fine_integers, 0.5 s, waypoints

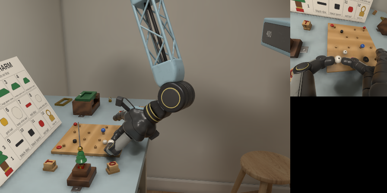R 625 -50 830, 71 -24 -66, -18 -97 16, 16, tips 0 -22 158, 30 114 166, 0 17 159, -30 115 164. Base. Camera 482 778 1261, 4 -95 -31, -100 -4 0
62510,-4998,83045,26723,-1491,11650,1604,0,-2242,15773,3034,11392,16556,0,1692,15944,-3034,11547,16445,0,0,0

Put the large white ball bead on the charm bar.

62752,-4360,87678,26760,-1376,11676,121,0,-1939,15670,3034,10920,16872,0,1434,15808,-3034,10915,16850,0,0,-3
